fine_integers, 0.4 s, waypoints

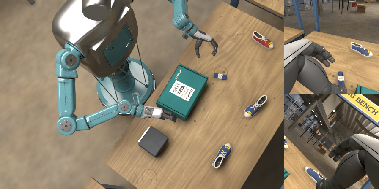R 565 -167 993, 61 22 -76, 72 26 65, 60, tips 15 9 125, 21 84 126, 4 84 126. L 531 220 993, 45 -46 -77, -71 -70 0, 60, tips 15 -10 124, 22 -84 125, 4 -84 125. Base. Camera 799 -419 2398, -28 19 -94, 80 59 -12
56472,-16687,99253,15082,21525,7919,5968,1493,925,12452,2071,8368,12569,387,8419,12551,53141,22009,99270,25159,-10515,9134,5972,1473,-954,12407,2151,-8435,12515,399,-8418,12514,0,0,0

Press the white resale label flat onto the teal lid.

56535,-16718,99256,15096,21505,7910,5943,1510,884,12446,2068,8389,12569,391,8435,12563,53022,22170,99270,25177,-10503,9130,5951,1471,-869,12412,2146,-8440,12512,404,-8424,12509,30,57,1
